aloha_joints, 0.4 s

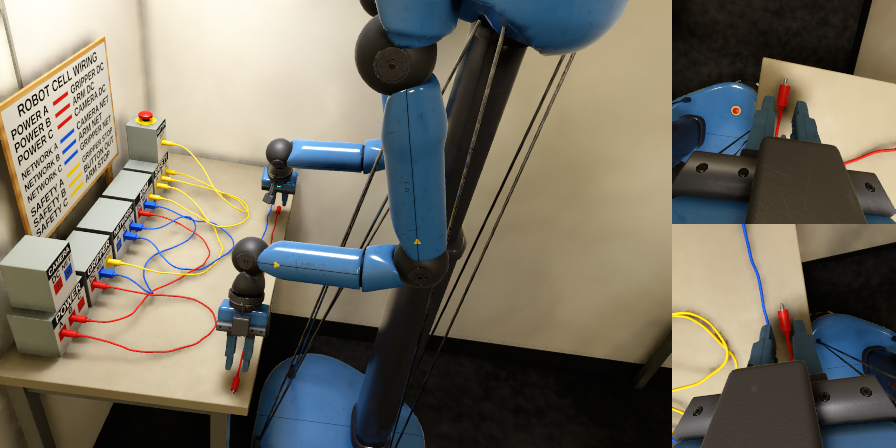R joints 4 -25 107 -24 -81 90, 266 -320 876, -1 -40 -91, -100 1 0, 22. L joints -8 -25 107 -24 -85 101, 265 280 875, 0 41 -91, 100 1 1, 22. Torso joints 842. Base. Camera 161 927 1711, -5 -81 -58, -99 -5 15
[-0.138, -0.443, 1.866, -0.415, -1.489, 1.764, 0.24, 0.072, -0.441, 1.869, -0.422, -1.417, 1.570, 0.24, 0.842, 0.000, 0.000, 0.000]

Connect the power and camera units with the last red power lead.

[-0.091, -0.418, 1.742, -0.423, -1.383, 1.771, 0.24, 0.112, -0.413, 1.738, -0.431, -1.307, 1.577, 0.24, 0.842, 0.000, 0.000, 0.000]
